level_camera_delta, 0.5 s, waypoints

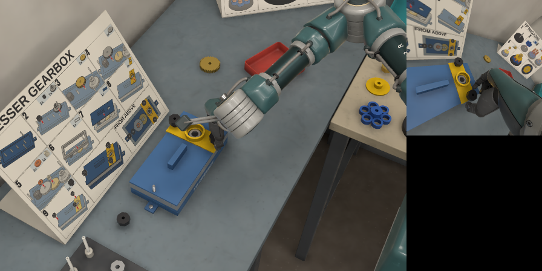R 28 964 739, -1 100 -1, -20 0 98, 23, tips 15 20 124, 15 73 125, 7 44 74, -10 40 66, -21 39 60. Base. Camera 1043, 0 79 61, 100 0 0

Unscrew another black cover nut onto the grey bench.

R500500499500578498499t500499500i500500500m500500500r500500500l500500500 B500500500
